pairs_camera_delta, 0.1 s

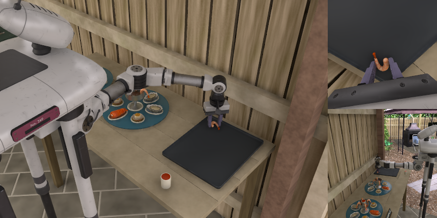R 241 70 1635, 0 80 60, -99 9 -13, 36. Base. Camera 1051, 0 -80 -60

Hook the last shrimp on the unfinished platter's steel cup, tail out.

position x=+2 y=+4 z=-5 rotation rx=-0.4 ry=-13.1 rz=-10.0 grip=-1 | base forward=+0 left=+0 turn_left=+0.0
